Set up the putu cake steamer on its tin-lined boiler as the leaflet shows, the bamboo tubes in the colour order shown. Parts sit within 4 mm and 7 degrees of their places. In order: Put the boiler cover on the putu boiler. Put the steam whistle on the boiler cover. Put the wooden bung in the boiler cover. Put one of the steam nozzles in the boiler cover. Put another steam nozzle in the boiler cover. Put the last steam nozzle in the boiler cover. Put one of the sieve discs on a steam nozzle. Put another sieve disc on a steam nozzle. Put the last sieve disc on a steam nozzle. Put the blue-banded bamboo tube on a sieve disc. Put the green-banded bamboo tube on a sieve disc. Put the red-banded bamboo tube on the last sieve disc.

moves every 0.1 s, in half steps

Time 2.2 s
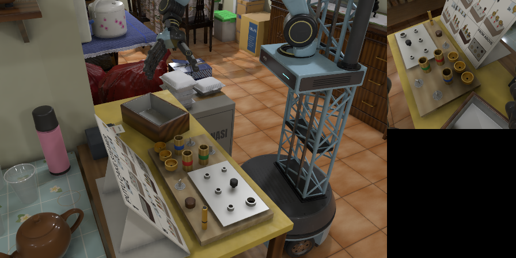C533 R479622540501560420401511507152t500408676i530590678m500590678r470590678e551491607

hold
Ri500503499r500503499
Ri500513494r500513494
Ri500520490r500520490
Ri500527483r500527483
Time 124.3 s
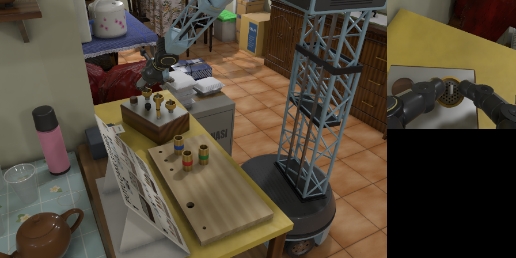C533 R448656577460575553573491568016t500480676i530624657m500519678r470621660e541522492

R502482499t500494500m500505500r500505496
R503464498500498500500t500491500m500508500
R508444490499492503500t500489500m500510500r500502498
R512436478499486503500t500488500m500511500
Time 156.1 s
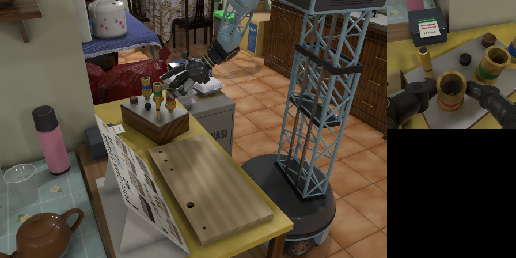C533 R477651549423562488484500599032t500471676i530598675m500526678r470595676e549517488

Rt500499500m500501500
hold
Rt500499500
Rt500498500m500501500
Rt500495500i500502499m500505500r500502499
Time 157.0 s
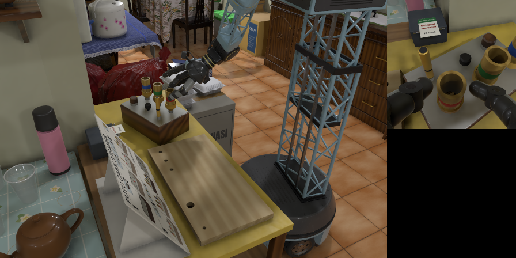C533 R477650549423562488484500599048t500463676i530615665m500534678r470613666e549517488

Ri500511491r500512491
Rr500509493
Ri500504496
Rr500504496
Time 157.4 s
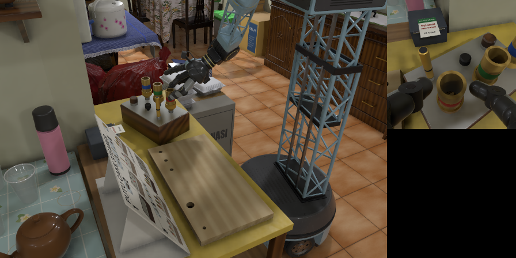C533 R477650549423562488484500599048t500463676i530623658m500534678r470623658e549517488

Rr500502498
hold
R500490500t500497500i500501500m500503500r500503497
R500470500t500494500m500507500
R504448499t500491500m500510500e512450499
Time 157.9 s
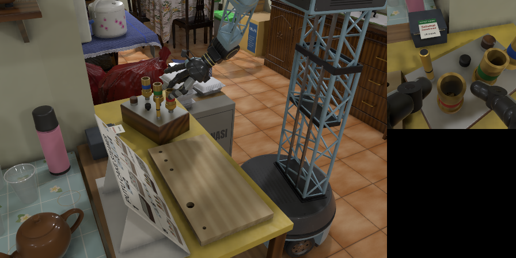C533 R477648549423562488484500599053t500461676i530626656m500537678r470622659e549514488

R511430498t500489500m500511500e522432497
R535428491e538428492
R567440481e558440483
R585460476e573460473
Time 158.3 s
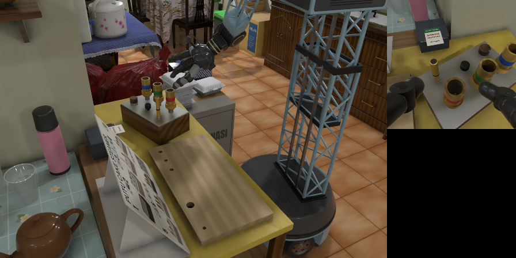C533 R484634547423563488484500599073t500451676i530625657m500547678r470622659e557500486

R584476475e573478473
R570488479e560490479
R553494486e545494484
R533496492e529498490
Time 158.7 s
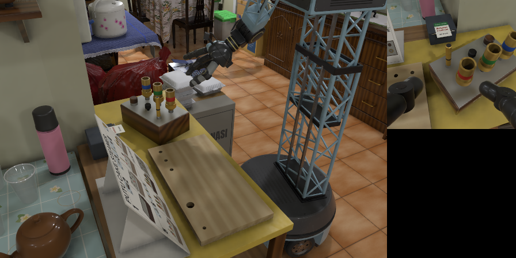C533 R499631543423562488484500599074t500450676i530625657m500548678r470622659e569496482

hold
hold
hold
hold
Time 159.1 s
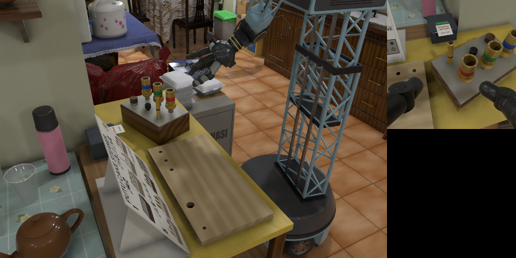C533 R501630542423562488484500599074t500450676i530625657m500548678r470622659e571496481

hold
hold
R500500500
hold
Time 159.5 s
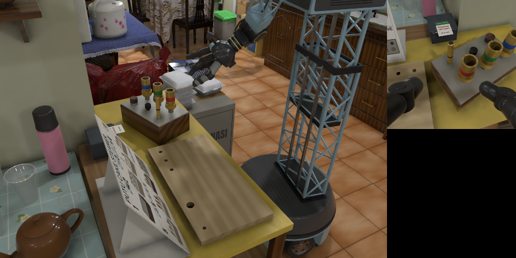C533 R501630542423562488484500599074t500450676i530625657m500548678r470622659e571496481

hold
hold
hold
hold
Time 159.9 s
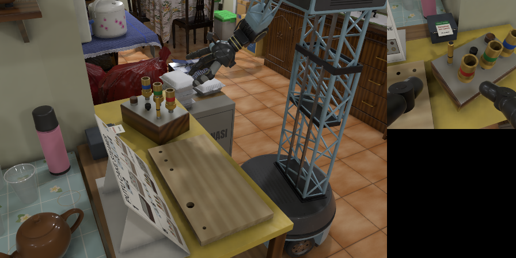C533 R501630542423562488484500599074t500450676i530625657m500548678r470622659e571496481

done
